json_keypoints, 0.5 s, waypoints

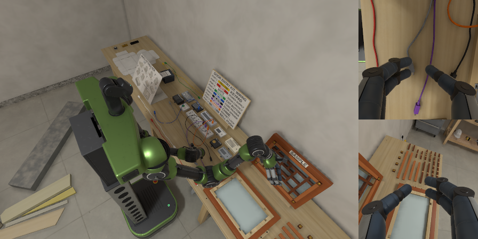R 568 -561 425, 0 -76 -64, -92 -26 30, 21, tips 0 -20 146, 12 19 146, -12 19 146. L 426 -115 78, 11 25 -96, 99 -5 10, 22, tips 0 21 145, 12 -19 147, -12 -19 147. Base. Camera -30 -606 1360, 33 52 -79, 85 -53 0
{"right": {"points": [567.8, -468.8, 502.8, 586.9, -555.3, 419.2, 548.9, -565.9, 431.7], "thumb": [0.0, -19.7, 145.5], "index": [11.5, 18.9, 146.3], "middle": [-11.5, 18.7, 146.3]}, "left": {"points": [412.6, -144.2, 193.5, 446.9, -115.6, 80.1, 404.8, -113.5, 75.8], "thumb": [0.0, 20.6, 145.3], "index": [11.5, -18.8, 146.6], "middle": [-11.5, -18.9, 146.7]}, "base": [0.0, 0.0, 0.000]}

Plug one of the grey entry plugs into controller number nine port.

{"right": {"points": [476.0, -375.4, 360.2, 491.2, -459.4, 273.4, 452.9, -469.1, 286.0], "thumb": [0.0, -20.1, 144.7], "index": [11.5, 19.1, 146.4], "middle": [-11.5, 19.4, 146.3]}, "left": {"points": [401.2, -69.2, 226.8, 450.2, -80.7, 115.8, 411.7, -97.9, 108.8], "thumb": [0.0, 21.2, 145.8], "index": [11.5, -18.5, 146.6], "middle": [-11.5, -19.1, 146.8]}, "base": [0.0, 0.1, 0.000]}
